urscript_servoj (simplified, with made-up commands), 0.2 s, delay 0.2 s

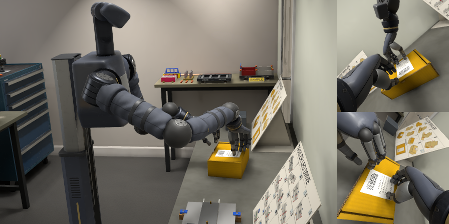R joints 65 27 -77 87 74 -54 -11, 557 -5 87, 0 0 -100, 40 92 0, 31, tips 15 24 125, 21 69 125, 5 72 126, -12 70 122, -27 72 109. L joints 8 19 -46 130 159 71 -141, 460 42 111, 45 -6 -89, -86 21 -46, 16, tips 15 -31 124, 21 -62 125, 5 -62 125, -12 -63 122, -28 -65 109. Torso joints 712. Base. Camera 447 -1646 736, -9 96 -28, 100 8 -6
right: servoj([1.1316, 0.4740, -1.3363, 1.5266, 1.2922, -0.9371, -0.1913])
right: rq_move(172)
right: set_thumb([0.015, 0.024, 0.125])
right: set_index([0.021, 0.069, 0.125])
right: set_middle([0.005, 0.072, 0.126])
right: set_ring([-0.012, 0.070, 0.122])
right: set_little([-0.027, 0.072, 0.109])
left: servoj([0.1367, 0.3356, -0.8011, 2.2672, 2.7665, 1.2372, -2.4683])
left: rq_move(212)
left: set_thumb([0.015, -0.031, 0.124])
left: set_index([0.021, -0.062, 0.125])
left: set_middle([0.005, -0.062, 0.125])
left: set_ring([-0.012, -0.063, 0.122])
left: set_little([-0.028, -0.065, 0.109])
set_torso([0.712])
set_base([0.000, 0.000, 0.0000])

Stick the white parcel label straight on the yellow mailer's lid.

right: servoj([1.1113, 0.5038, -1.3563, 1.6627, 1.2045, -0.9437, -0.0594])
right: rq_move(171)
right: set_thumb([0.015, 0.024, 0.124])
right: set_index([0.021, 0.070, 0.125])
right: set_middle([0.004, 0.070, 0.125])
right: set_ring([-0.013, 0.071, 0.122])
right: set_little([-0.028, 0.072, 0.109])
left: servoj([0.0266, 0.5572, -0.6458, 2.3421, 2.8015, 1.0113, -2.3801])
left: rq_move(149)
left: set_thumb([0.015, -0.019, 0.124])
left: set_index([0.021, -0.074, 0.125])
left: set_middle([0.004, -0.074, 0.125])
left: set_ring([-0.012, -0.074, 0.122])
left: set_little([-0.028, -0.077, 0.109])
set_torso([0.714])
set_base([0.000, 0.000, 0.0001])
